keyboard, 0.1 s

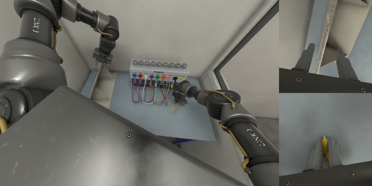R 376 743 375, 46 86 20, 39 0 -92, 13. L -281 469 519, -50 87 2, 87 50 -3, 44. Base. Head 28 58. Camera 1608, 0 85 53, 100 0 0

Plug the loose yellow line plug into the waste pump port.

R> z15
